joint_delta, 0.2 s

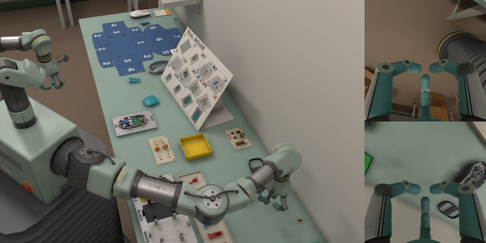R joints 67 73 -56 60 -142 119 63, 433 -659 89, 0 0 -100, 47 88 0, 21, tips 0 -18 132, 16 9 133, -16 9 132. L joints 113 75 -110 123 -119 107 -61, 373 382 132, 0 0 -100, 28 -96 0, 18, tips 0 17 133, 14 -9 133, -15 -9 132. Torso joints 313. Base. Camera -340 -813 1175, 59 41 -70, 58 -81 1

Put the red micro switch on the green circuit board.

R496506503504506497500501t500499501i500500500m500500500 L504503502510498504505501t500500500i501500500m500500500 B485484515
